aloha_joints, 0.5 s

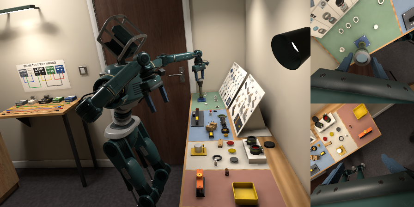R joints 101 74 -64 127 -80 109 -118, 355 -308 362, 28 -4 -96, -14 -99 0, 110. L joints 68 90 -67 61 -91 91 116, 322 704 193, 0 0 -100, -57 -82 0, 55. Torso joints 440. Base. Camera 736 -1219 723, -38 86 -34, 93 35 -14
[1.189, 1.570, -1.168, 1.057, -1.583, 1.590, 2.017, 0.50, 1.761, 1.291, -1.123, 2.225, -1.393, 1.903, -2.059, 1.00, 0.440, 0.000, 0.000, 0.000]

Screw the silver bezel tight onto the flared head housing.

[1.189, 1.570, -1.168, 1.057, -1.583, 1.590, 2.009, 0.37, 1.761, 1.291, -1.123, 2.225, -1.393, 1.903, -2.059, 1.00, 0.440, 0.000, 0.000, 0.000]
